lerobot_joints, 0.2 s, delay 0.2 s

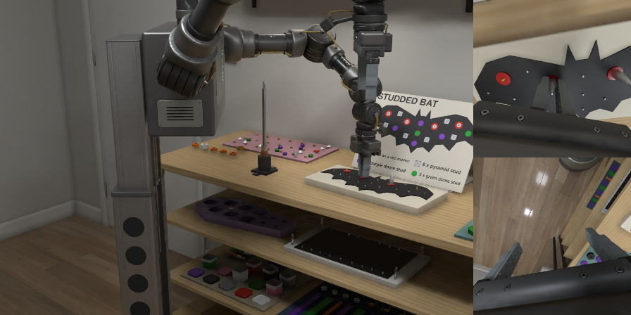R joints -27 142 34 98 -77 44 131, 476 -416 450, 0 0 -100, 0 100 0, 110. L joints 92 21 -128 78 -54 9 -4, 582 241 45, -1 0 -100, 45 -89 0, 13. Torso joints 781. Base. Camera 286 -1647 679, -6 95 -29, 100 6 -2
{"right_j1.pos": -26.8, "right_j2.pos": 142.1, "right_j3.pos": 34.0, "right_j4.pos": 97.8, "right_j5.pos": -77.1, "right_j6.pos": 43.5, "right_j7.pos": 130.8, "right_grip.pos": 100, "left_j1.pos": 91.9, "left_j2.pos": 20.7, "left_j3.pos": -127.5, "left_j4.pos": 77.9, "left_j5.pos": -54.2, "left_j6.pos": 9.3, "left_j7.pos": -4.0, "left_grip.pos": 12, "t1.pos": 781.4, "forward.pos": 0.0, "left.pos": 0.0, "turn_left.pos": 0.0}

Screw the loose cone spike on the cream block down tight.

{"right_j1.pos": -26.7, "right_j2.pos": 142.5, "right_j3.pos": 33.8, "right_j4.pos": 97.3, "right_j5.pos": -77.3, "right_j6.pos": 44.0, "right_j7.pos": 130.4, "right_grip.pos": 100, "left_j1.pos": 92.5, "left_j2.pos": 20.6, "left_j3.pos": -128.2, "left_j4.pos": 78.3, "left_j5.pos": -53.9, "left_j6.pos": 9.5, "left_j7.pos": -52.3, "left_grip.pos": 0, "t1.pos": 778.2, "forward.pos": 0.0, "left.pos": 0.0, "turn_left.pos": 0.0}
